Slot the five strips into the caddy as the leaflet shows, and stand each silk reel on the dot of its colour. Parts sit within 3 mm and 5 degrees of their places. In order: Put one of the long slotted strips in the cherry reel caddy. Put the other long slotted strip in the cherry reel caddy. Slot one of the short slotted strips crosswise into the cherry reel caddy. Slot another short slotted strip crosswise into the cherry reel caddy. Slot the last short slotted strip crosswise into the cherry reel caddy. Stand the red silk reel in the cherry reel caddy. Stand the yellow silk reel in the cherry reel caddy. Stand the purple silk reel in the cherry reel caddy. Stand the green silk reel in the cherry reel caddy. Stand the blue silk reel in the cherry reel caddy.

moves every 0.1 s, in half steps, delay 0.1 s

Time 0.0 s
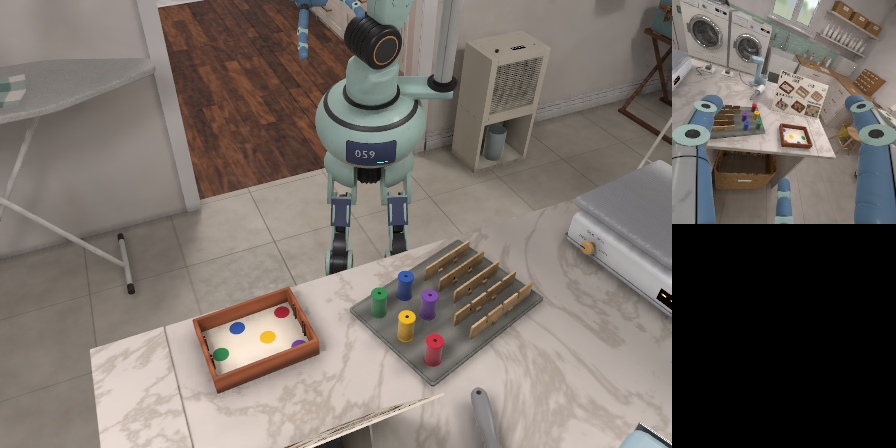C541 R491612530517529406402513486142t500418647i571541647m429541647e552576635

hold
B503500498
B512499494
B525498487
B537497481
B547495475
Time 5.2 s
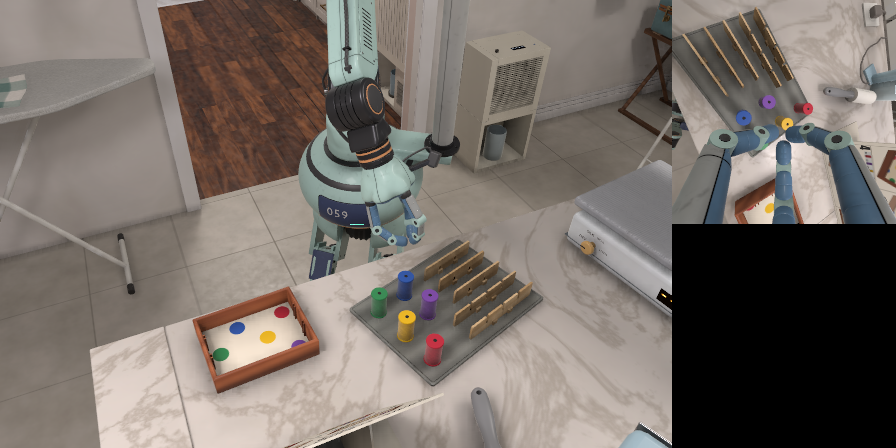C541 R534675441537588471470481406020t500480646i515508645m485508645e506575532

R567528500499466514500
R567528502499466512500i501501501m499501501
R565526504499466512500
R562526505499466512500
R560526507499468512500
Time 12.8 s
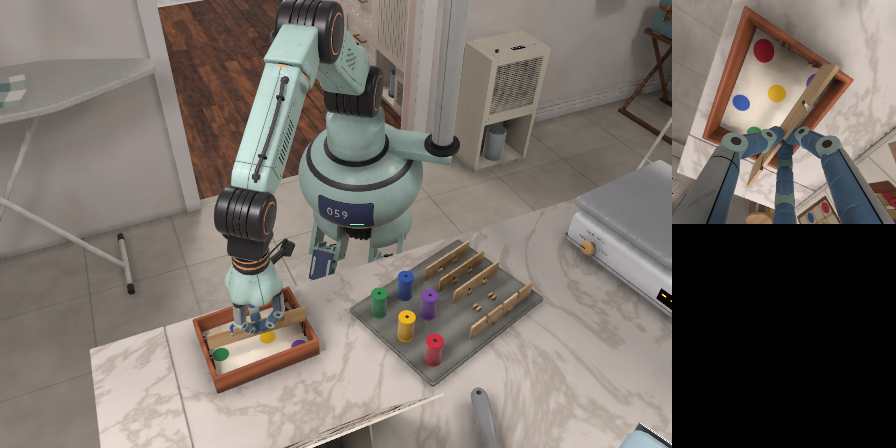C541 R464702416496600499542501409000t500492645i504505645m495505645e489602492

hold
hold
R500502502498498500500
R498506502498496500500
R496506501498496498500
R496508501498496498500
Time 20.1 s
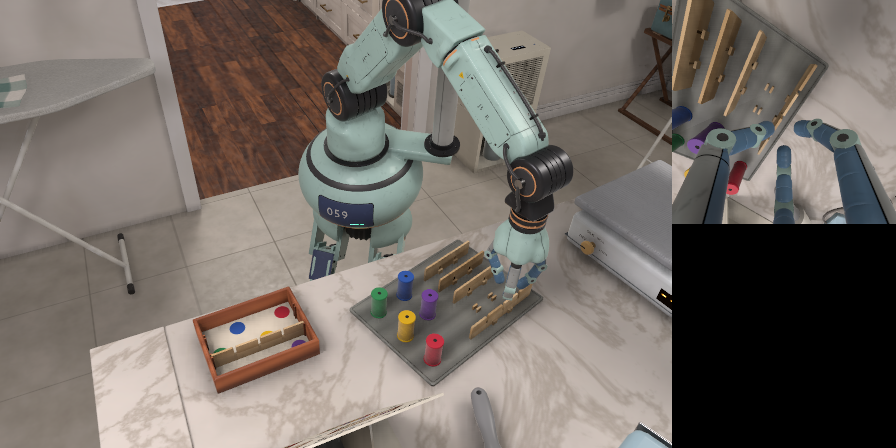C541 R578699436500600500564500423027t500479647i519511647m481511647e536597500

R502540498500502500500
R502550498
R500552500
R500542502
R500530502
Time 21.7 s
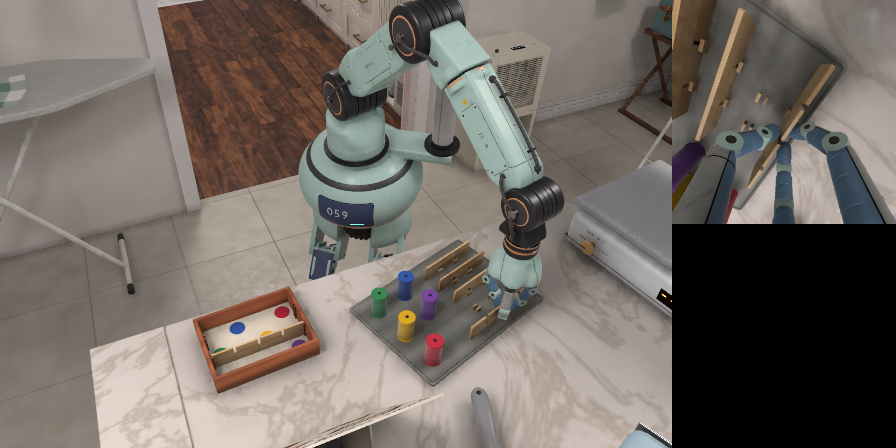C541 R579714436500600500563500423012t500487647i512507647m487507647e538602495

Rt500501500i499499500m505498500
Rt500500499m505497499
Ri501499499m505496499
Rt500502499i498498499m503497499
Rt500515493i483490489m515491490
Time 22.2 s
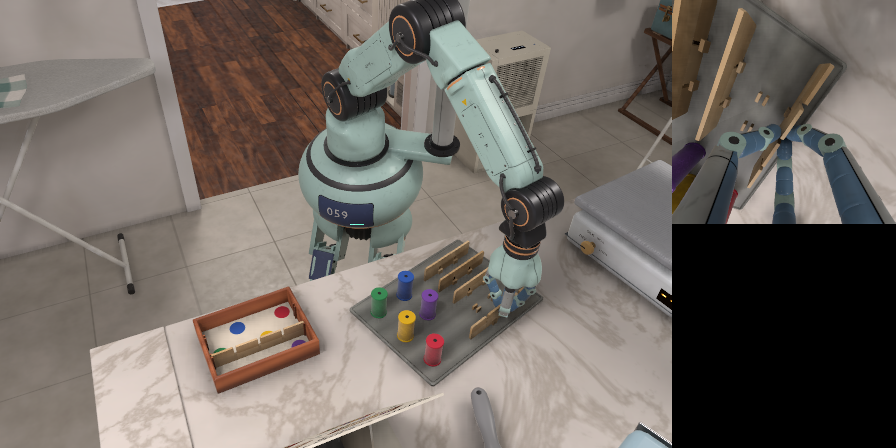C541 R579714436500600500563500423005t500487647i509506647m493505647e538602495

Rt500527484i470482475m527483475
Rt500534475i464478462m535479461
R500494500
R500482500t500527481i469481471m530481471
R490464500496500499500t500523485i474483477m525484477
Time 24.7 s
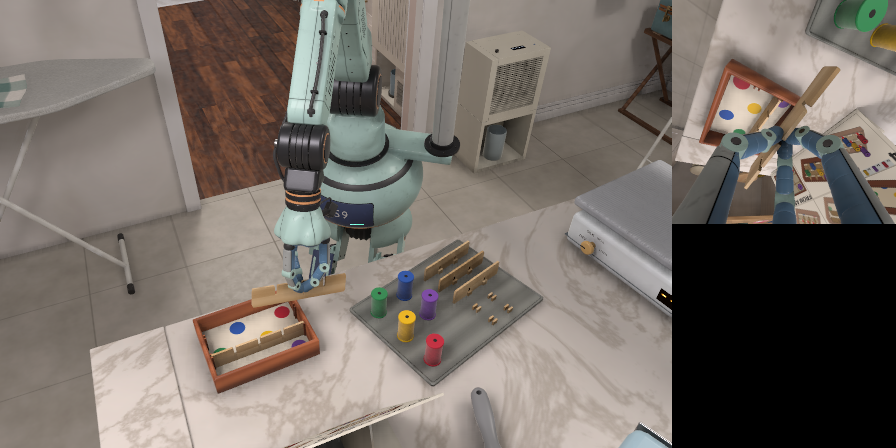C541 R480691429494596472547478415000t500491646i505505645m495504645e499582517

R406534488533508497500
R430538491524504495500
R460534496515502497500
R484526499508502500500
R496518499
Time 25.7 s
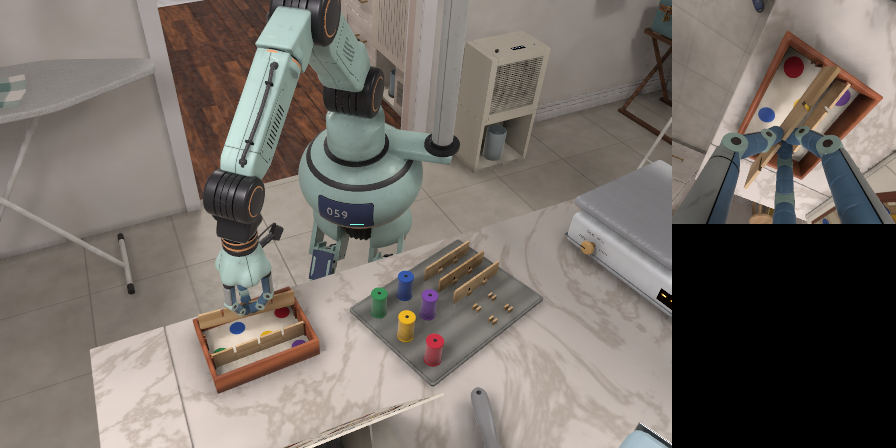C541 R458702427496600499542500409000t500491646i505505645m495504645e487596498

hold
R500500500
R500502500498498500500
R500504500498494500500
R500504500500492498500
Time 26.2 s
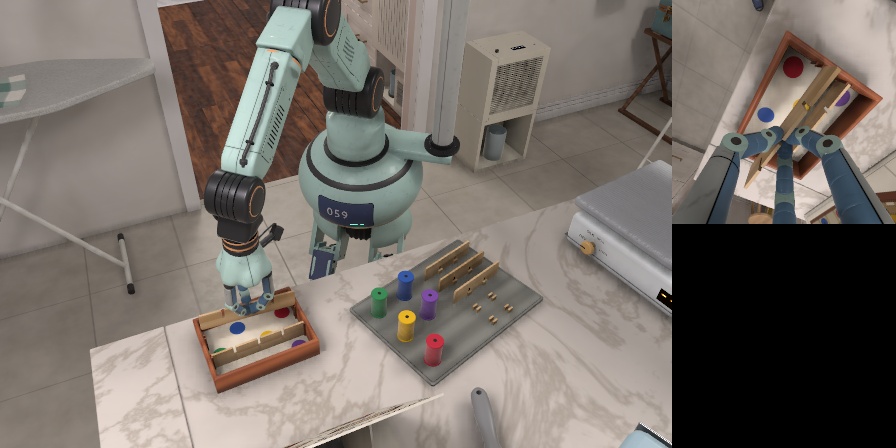C541 R458703427496600498544499410000t500491646i505505645m495504645e487596499

R500506500500494498500
R500508500498496498500
R500510500
R500510500500498500500
R502508500
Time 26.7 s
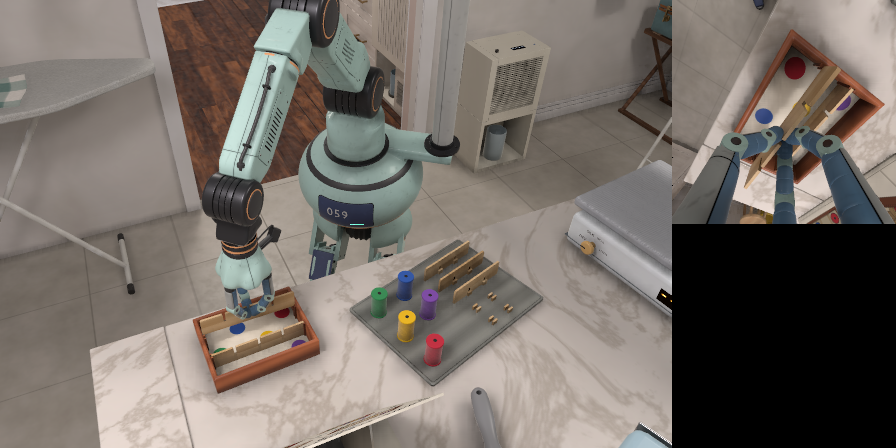C541 R458705427498600497548499412000t500491646i505505645m495504645e486597498

R502506500
R503504503
R503504503
R502504500500500498500
R500504500503500497500
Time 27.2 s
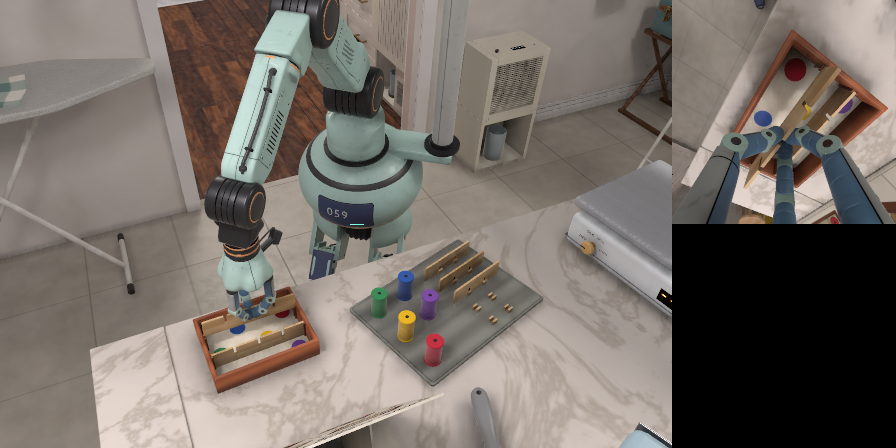C541 R459706427498600497548499412000t500491646i505505645m495504645e487597498

R500506500503500495500t500529479i468479467m532480467
R498508500t500526482i470481472m530482472
R498512500500500498500t500523485i473483476m527483476
R498516498i474483477m526484477
R498520498
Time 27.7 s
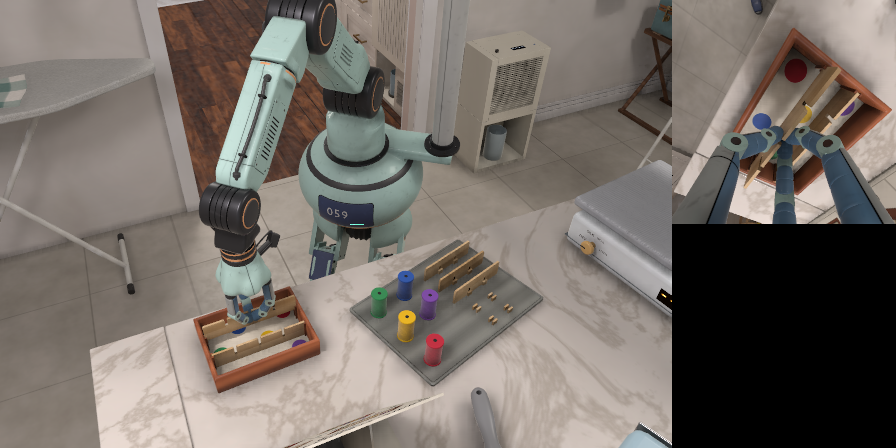C541 R458709427501600499548499412000t500491646i505505645m495504645e485599496

R500522500
R500524500
R500520500
R500514500
R500508500
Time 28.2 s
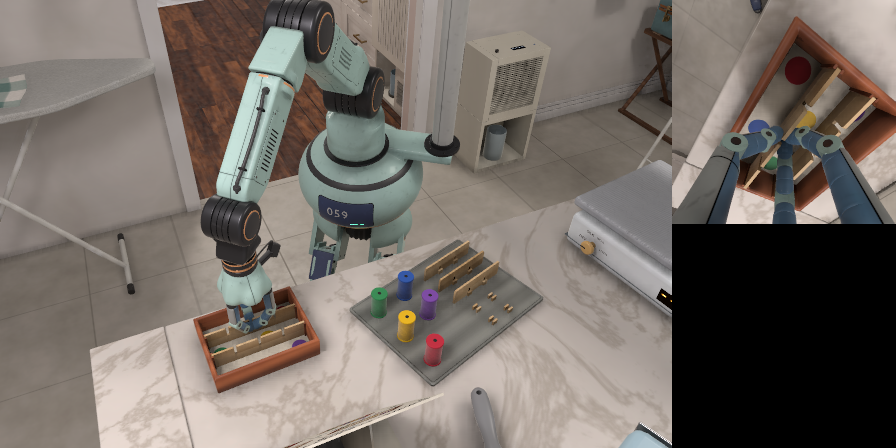C541 R458714427501600499548499412000t500491646i505505645m495504645e484602494

hold
Rt500526483i471481473m529482473
Rt500528480i468480468m532480468
Rt500531477i466478463m534479463
Rt500517490i480487484m520488484
Rt500499500i500500501m500500501
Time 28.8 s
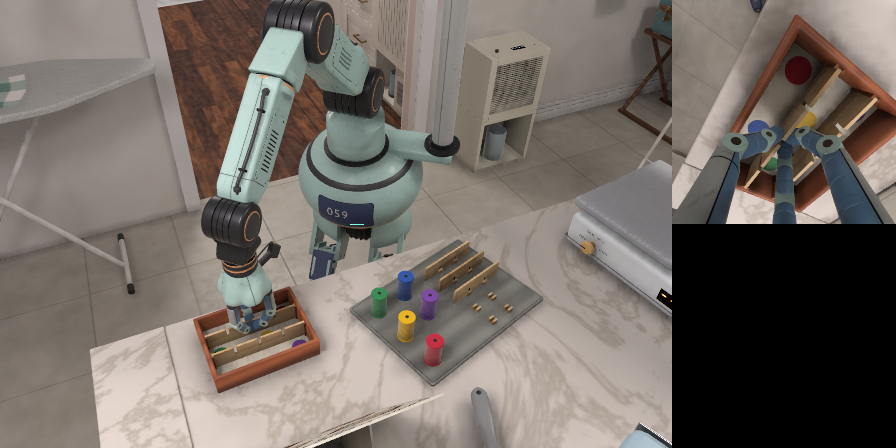C541 R458715427501600499548499412000t500491646i505505645m495504645e484602494

Rt500498500i502501500m498501500
Rt500496500i503502500m497502500
R500502500t500490500i509504500m491505500
Rt500488500i512505500m490505500
Rt500492500
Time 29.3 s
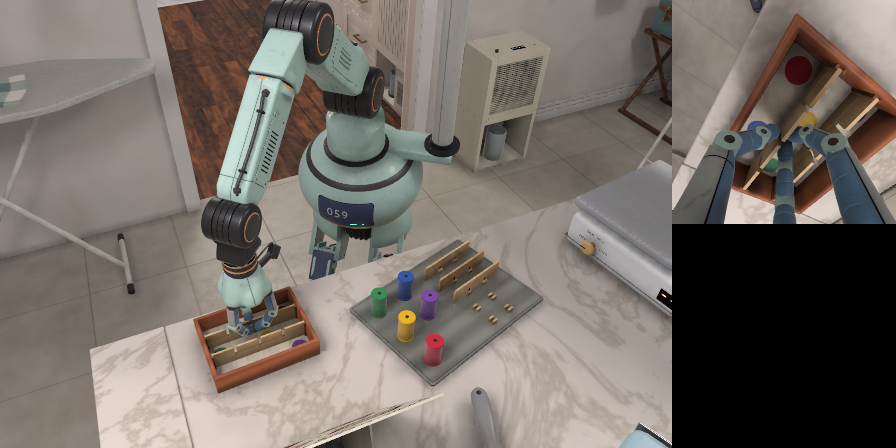C541 R458715427501600499548499412013t500483646i511508646m489508646e484602494

Rt500498500m494502500
Ri502501501
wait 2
Ri500499500
R500498500
hold
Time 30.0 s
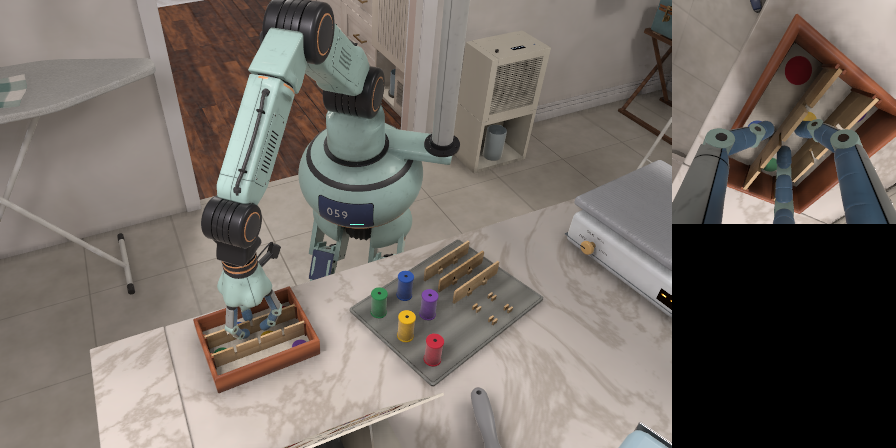C541 R458715427501600499548499412027t500478646i519511647m481511646e484602494

R500492500
R500482500
R505470503498500500500
R519456508493500503500
R543450519484498507500
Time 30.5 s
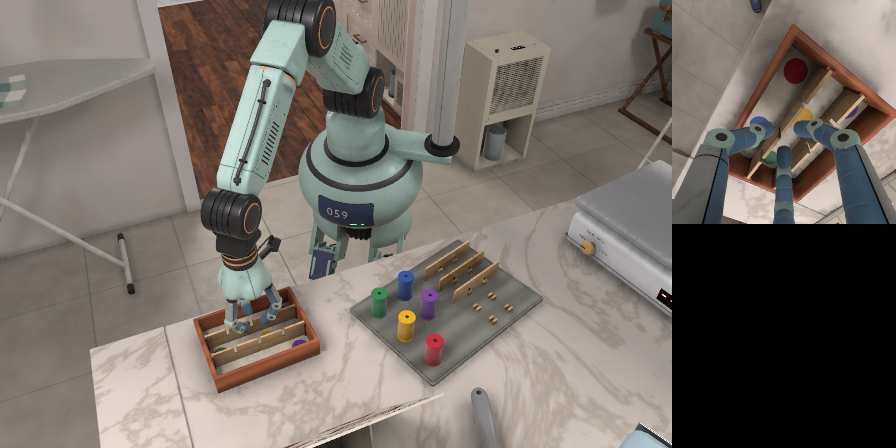C541 R459710428501600498548498412027t500478646i519511647m481511646e485600495

R573456534474496509500
R593466544468496507500
R598474548466496507500
R599480544467494503500
R597484533467492499500
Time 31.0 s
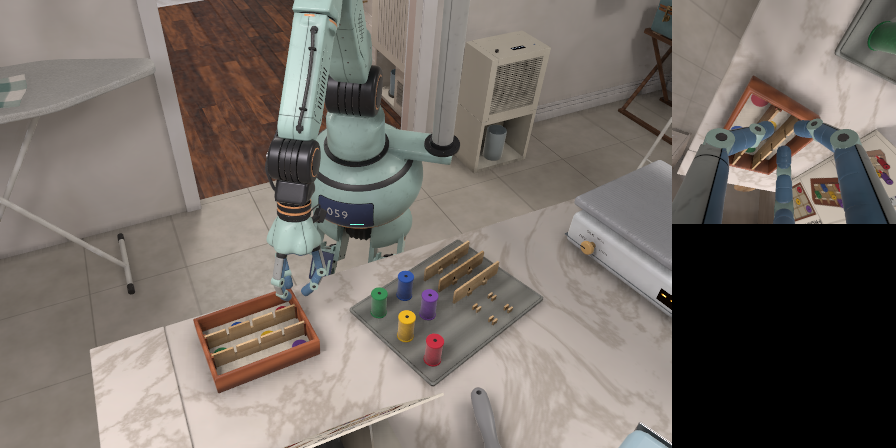C541 R481700437494595470552478418027t500478646i519511647m481511646e497582515

R598488519468492495500
R603488506471492492500
R606490502480492490500
R607490507495492487500
R609490517509492488500
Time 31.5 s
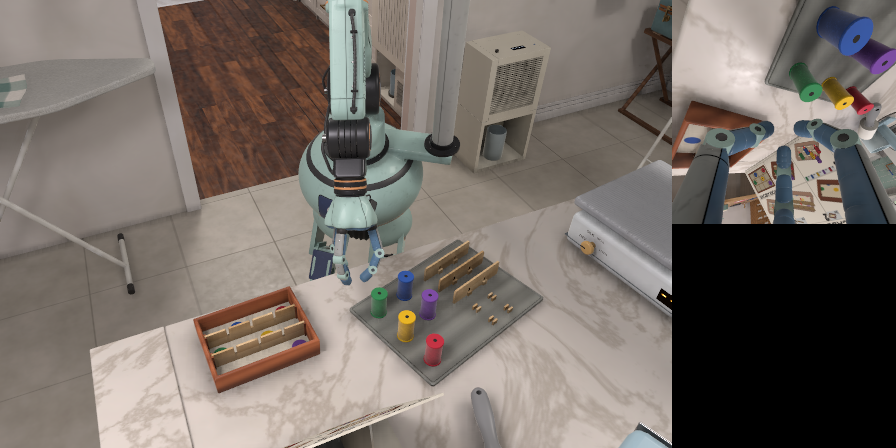C541 R511696441504586448555455430027t500478646i519511647m481511646e506576529

R610492532522492490500
R605494545532492495500
R598494550535492497500
R593496553536492502500
R590500558538494506500
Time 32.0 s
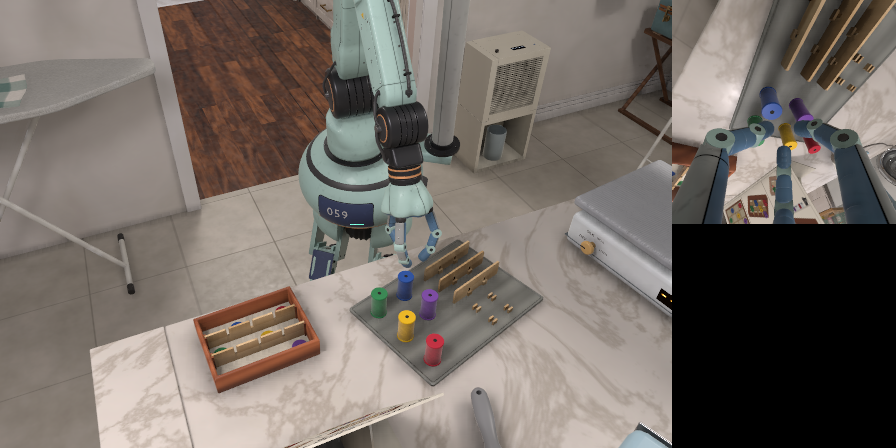C541 R539694453510596473559472424027t500478646i519511647m481511646e510575531

R587504562537494510500
R577506561532494511500
R560510552527496510500
R538514535519498508500
R519516518511498504500
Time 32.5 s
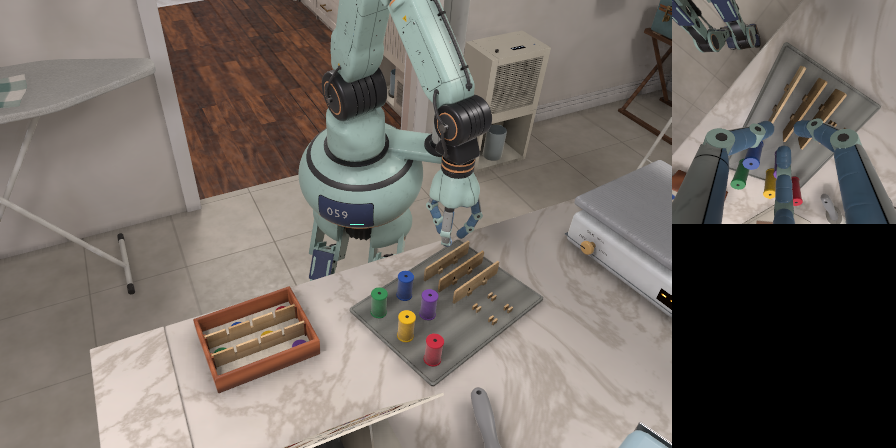C541 R556696468501600497563497422027t500478646i519511647m481511646e517577526

R507512508
R502508502
R500506500
hold
hold
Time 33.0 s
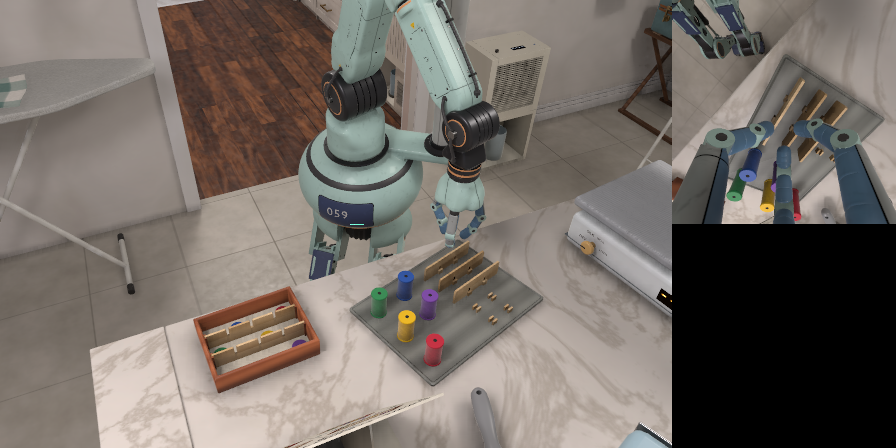C541 R558699470500600500563500423027t500478646i519511647m481511646e520579523

hold
R500510500
R498522500
R498538500
R498548500
R500550500
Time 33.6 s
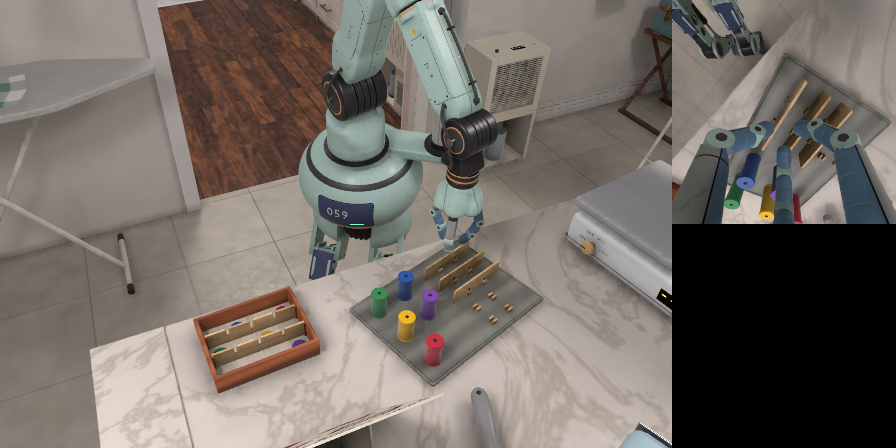C541 R557705470500600500563500423027t500478646i519511647m481511646e522581519

R500542500
R498528500
R498516502
hold
R500502500
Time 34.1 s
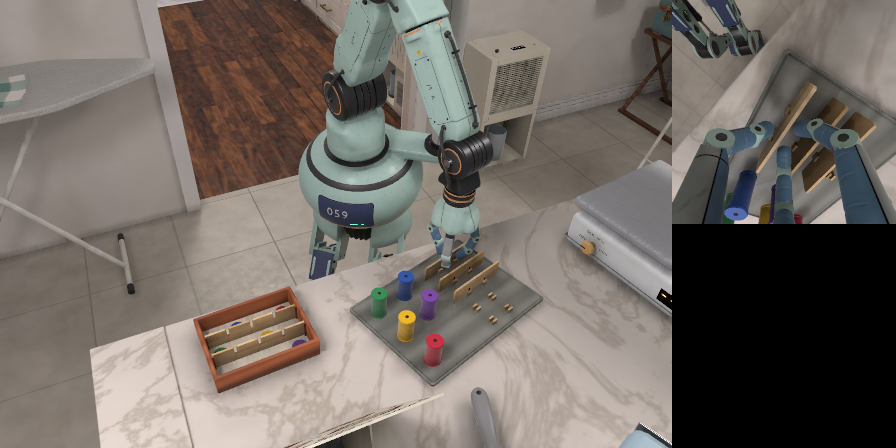C541 R557713470500600500563500423027t500478646i519511647m481511646e524584515

hold
hold
Rt500504500i495498500m503498500
hold
Rt500504500i495498500m503498500
Rt500504500i495497500m504498500
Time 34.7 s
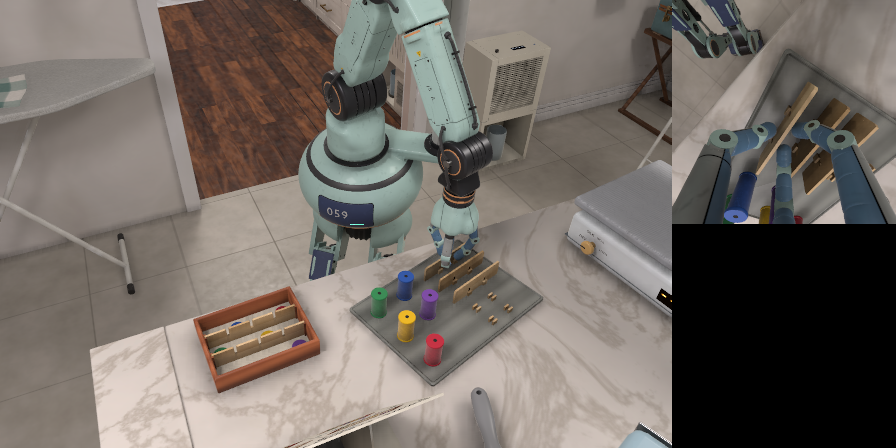C541 R557713470500600500563500423020t500482646i515509647m484509646e525584514

Rt500504500i496497500
Rt500504500i495497500m504498500
Rt500504500i495497499m504498500
Rt500504500i495497499m504498500
Rt500505500i495497500m504498500
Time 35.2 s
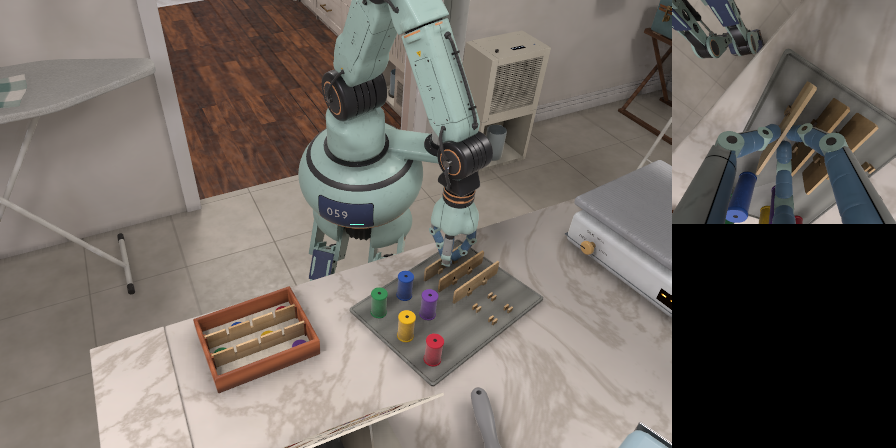C541 R557713470500600500563500423007t500488647i508505647m489507646e525584514

Rt500499500i501500500m504498500
Rm504497500
Rm504497500
Rm505497500
Rt500508496i491494495m508495494
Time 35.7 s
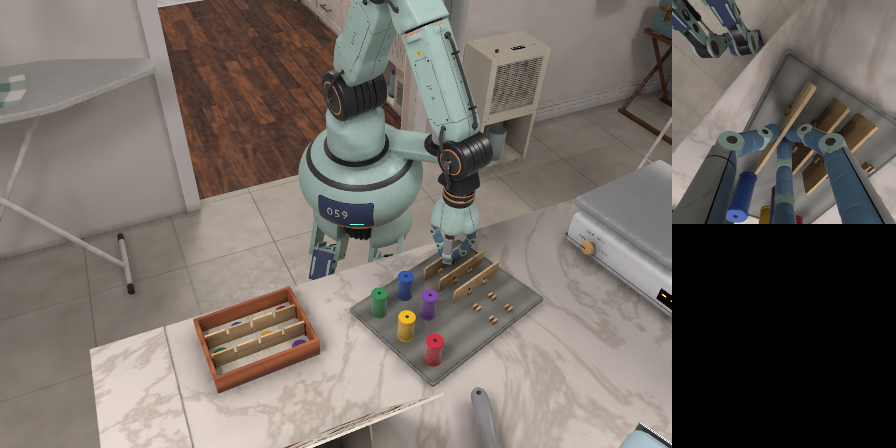C541 R557713470500600500563500423006t500486647i509505647m494504647e525584514

Rt500521488i476486482m522486481
Rt500531479i465480467m532480466
R500498500t500532477i464480463m534479462
R500488500m534480463
R498474498t500530478i466480464
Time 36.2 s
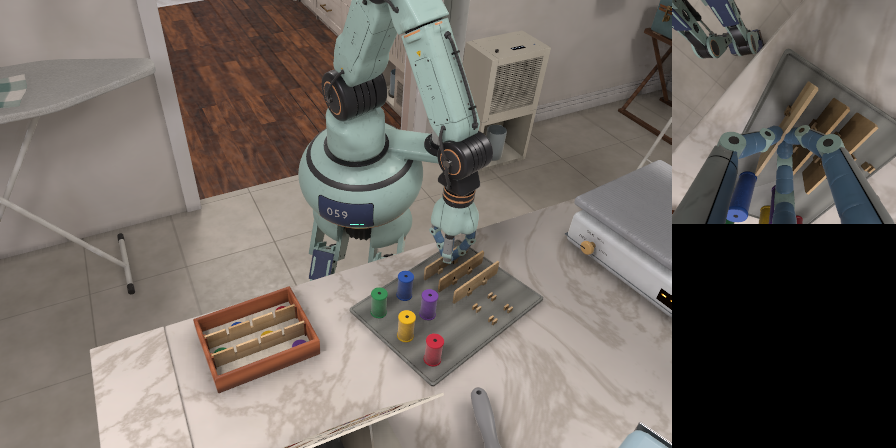C541 R557712470500600500563500423000t500490645i505504645m496504645e524583515

R490456490495496497500
R478442477489490494500
R461444461485484493500
R446454446479478493500
R437466440473476494500
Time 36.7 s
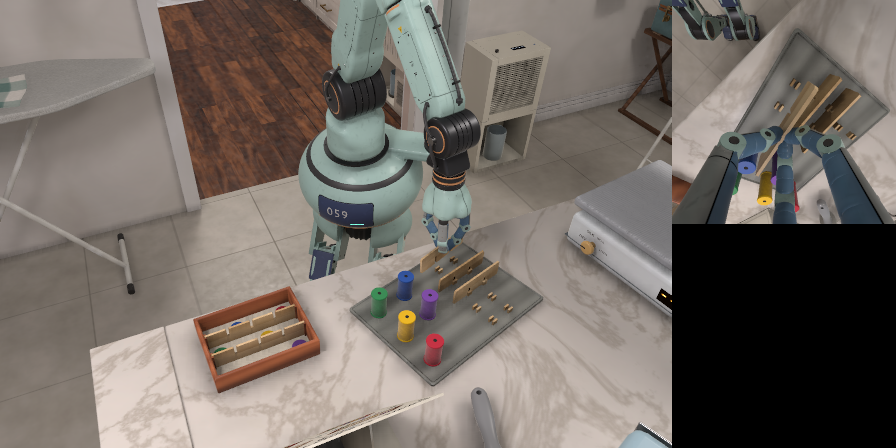C541 R549699461506599488572487432000t500490645i505504645m496504645e515578525

R436474445472476498500
R433478449471478502500
R433482451471478504500
R432486455470478508500
R431488459469480510500
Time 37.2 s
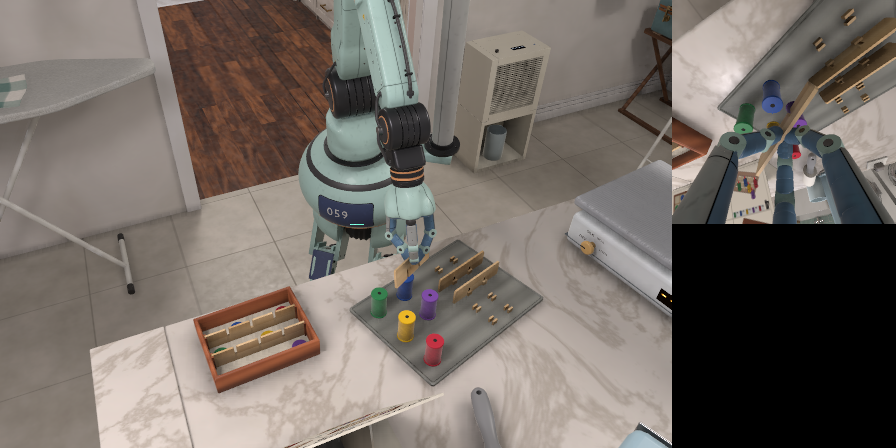C541 R531693446510593464585473454000t500490645i505504645m496504645e509575530

R430490465468482514500
R429492470472482516500
R424492484477482522500
R415492494482482527500
R412492502490480528500
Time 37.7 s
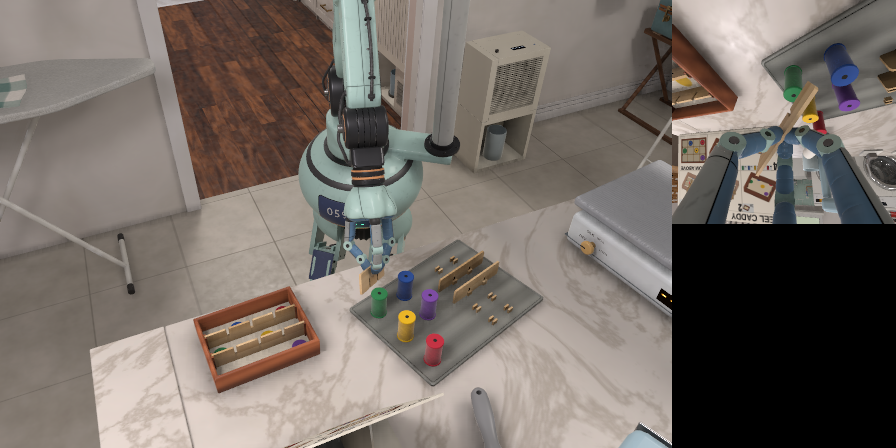C541 R511690439503583445595481476000t500490645i505504645m496504645e506574534

R412494502498480528500
R412494491506478528500
R416496482515478526500
R418498472522478521500
R422500465525478518500
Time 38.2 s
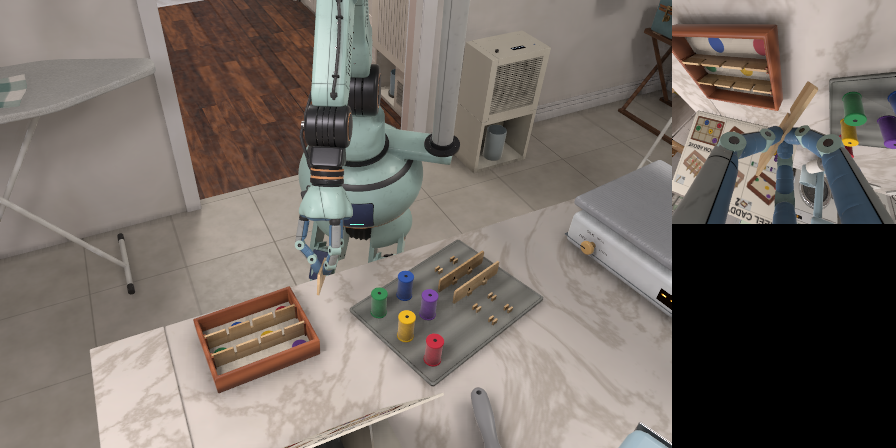C541 R488688436494587452600505496000t500490645i505504645m496504645e502576530

R424502461526478514500
R424504461526478512500
R426506462527476508500
R426510462527476506500
R427514460526476502500
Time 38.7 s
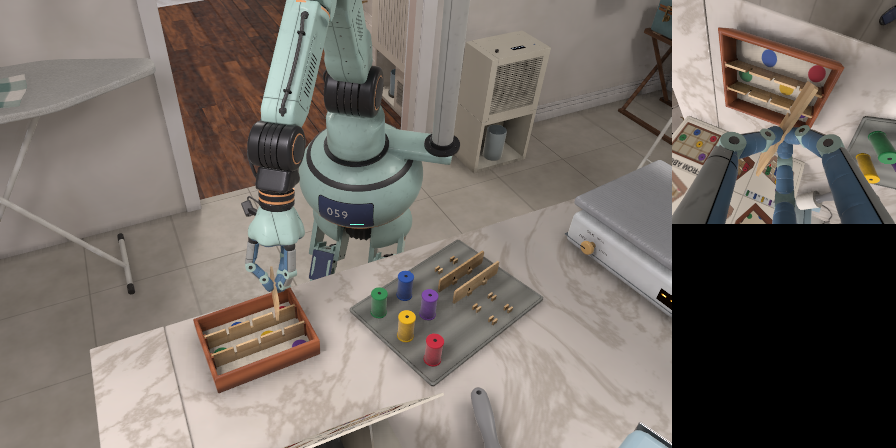C541 R470690427494596471597512519000t500490645i505504645m496504645e496582517

R428518462525474497500
R432526465524476495500
R439534469520480494500
R460534477513486495500
R480530488507492497500
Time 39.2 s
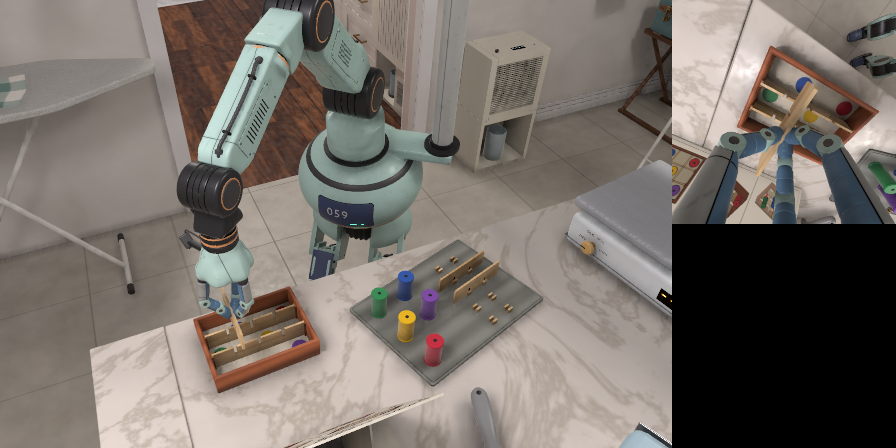C541 R451698418502600494591501542000t500490645i505504645m496504645e482601495

R495520497
R500512500
R500508500
hold
hold
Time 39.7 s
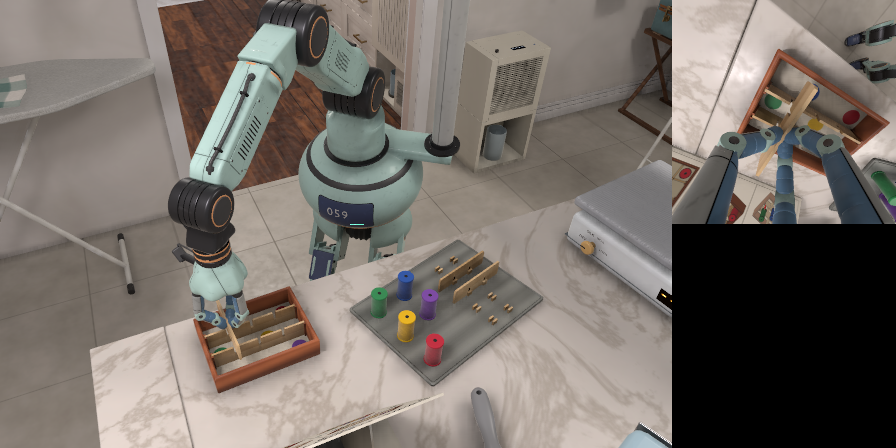C541 R450701418502600494590500543000t500490645i505504645m496504645e481603494

hold
R500508502500502498500
R499516504
R499518504500502498500
R500514502
R500510500
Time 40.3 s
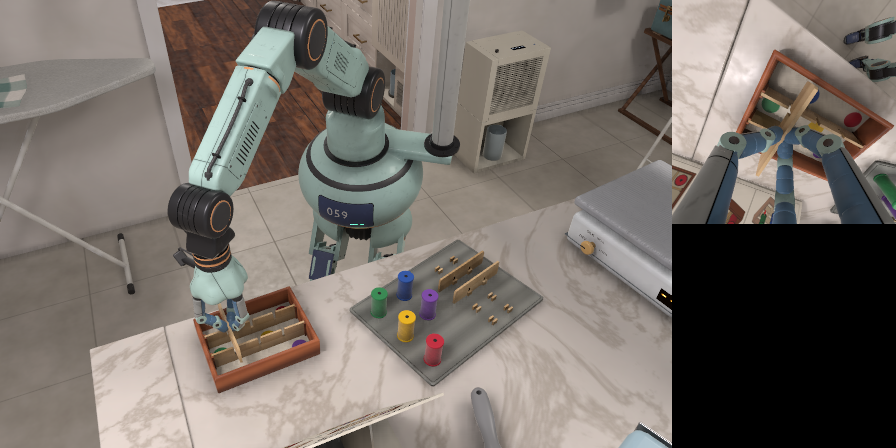C541 R450704418504600495591499542000t500490645i505504645m496504645e481604493

R500508500
R500504502
R497502503
R498502502502500500500
R500504500505500503500
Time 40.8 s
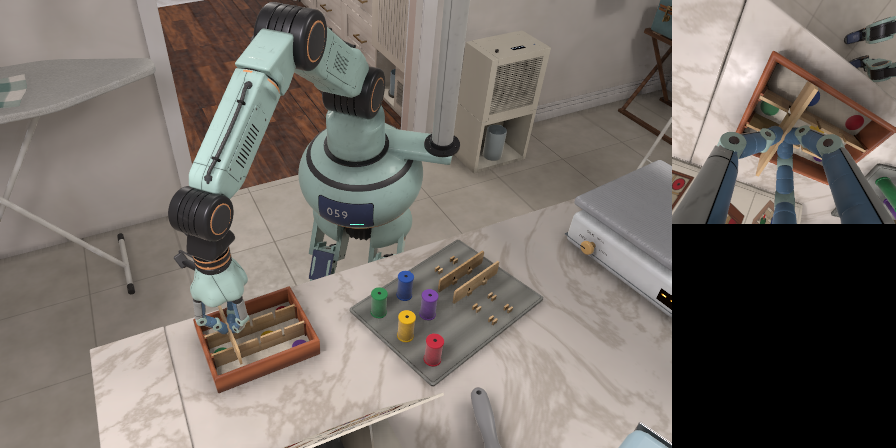C541 R450706419503600495591499542000t500491645i505504645m496504645e480605493

R500506500505500503500
R500508498505500503500
R502512498
R502514498504500501500
R500518498
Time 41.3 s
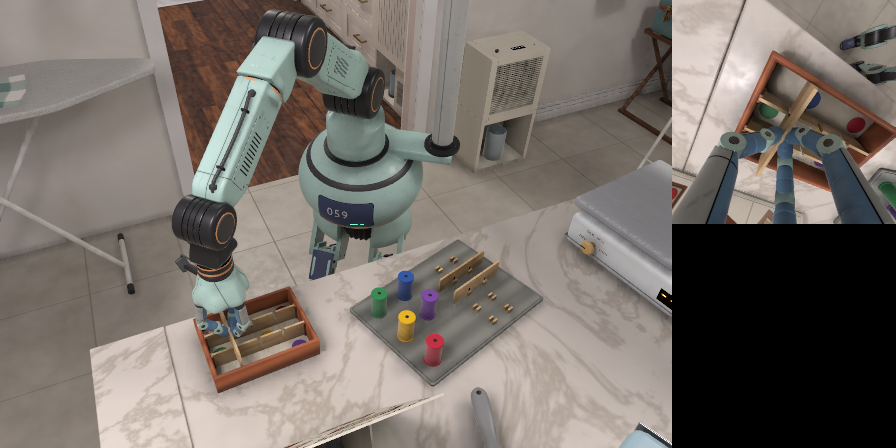C541 R450708418501600500591499541000t500491645i505504645m496504645e481607490

R500522498
R500522498
R500518500
R500514500
R500510500
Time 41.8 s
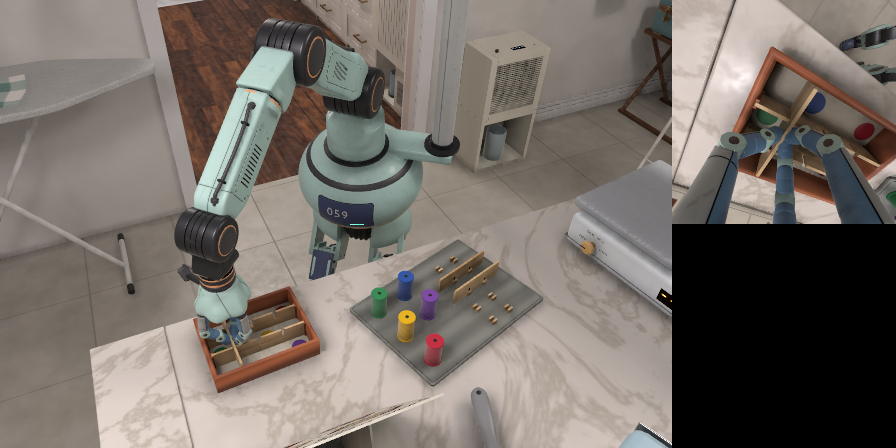C541 R450713418501600500591499541000t500490645i505504645m496504645e480610488

hold
R500506500
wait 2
R500502500t500516491i480488485m520488485
R500498500t500501500i499500500m501500500
R500496500t500498500i502501500m498501500
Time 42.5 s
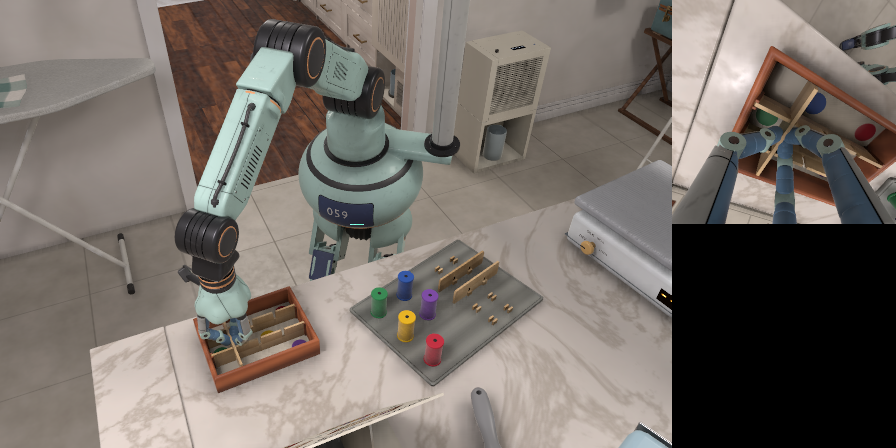C541 R450713418501600500591499541000t500490645i506504645m496504646e480610488

R500494500t500497499i503501499m497501499
R500488500t500498499
R500480500
R500478500
R500478500
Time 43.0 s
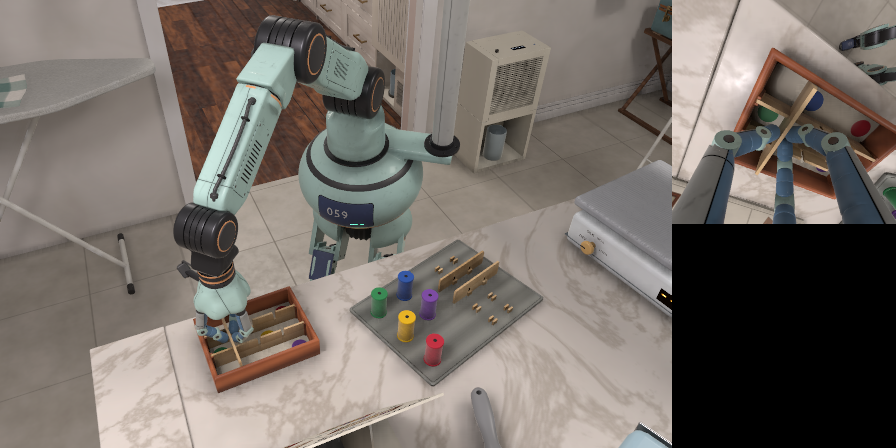C541 R450710418501600500591499541006t500486645i509506644m493506645e480609489

R500486500
R500494500
hold
hold
hold
R500508500
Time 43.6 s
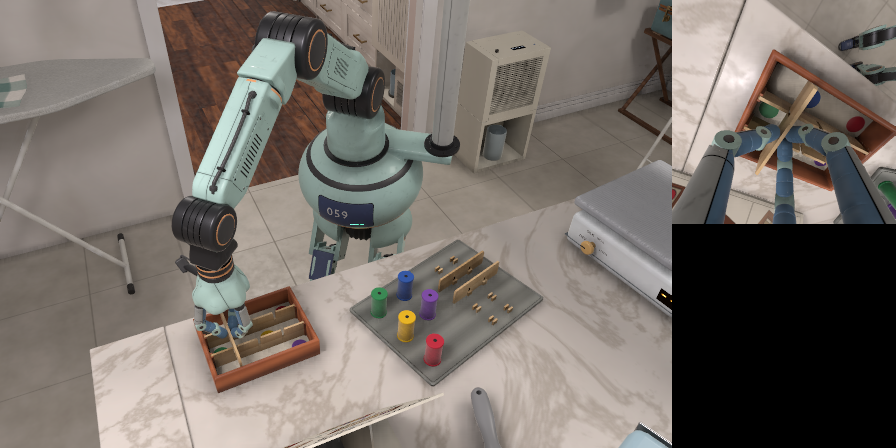C541 R450707418501600500591499541006t500486645i509506644m492506645e481607490

R500516500
R500520500
R500516498
R500510500
hold
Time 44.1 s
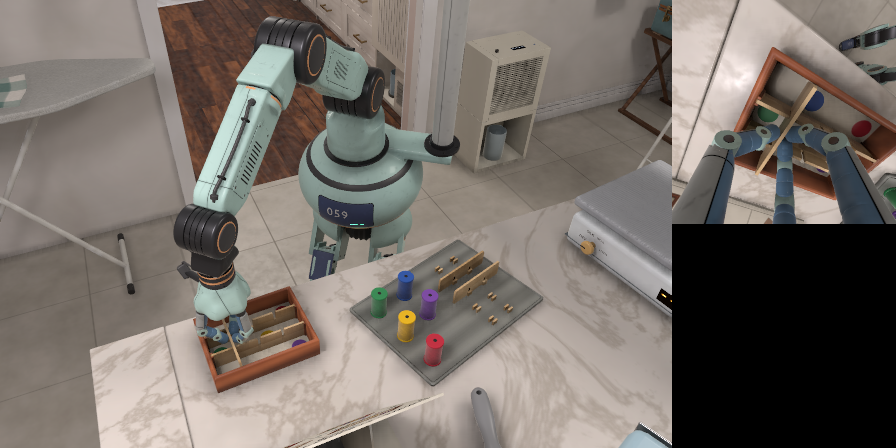C541 R450711418501600500591499542006t500486645i509506644m492506645e480609489

hold
hold
R500498500t500499500i501501501m499501501
hold
R498496500m499501500
